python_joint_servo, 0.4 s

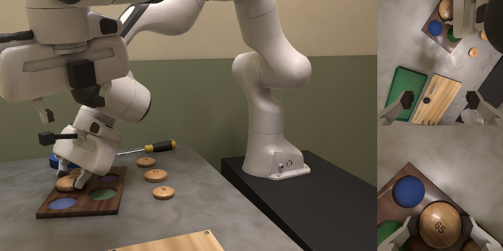R joints 32 28 -9 120 89 8 86, 650 -176 37, 45 29 -84, 55 -84 0, 64. L joints -32 47 81 98 -39 71 -184, 605 14 240, -4 -17 -98, -86 -49 12, 80. Camera 550 558 343, -24 -94 -26, -97 24 0
right.servo_j([0.561, 0.488, -0.157, 2.092, 1.552, 0.144, 1.495])
right.gripper.move(0.064)
left.servo_j([-0.554, 0.813, 1.407, 1.712, -0.686, 1.234, -3.220])
left.gripper.move(0.080)

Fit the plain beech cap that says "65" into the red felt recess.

right.servo_j([0.553, 0.509, -0.149, 2.076, 1.589, 0.144, 1.458])
right.gripper.move(0.054)
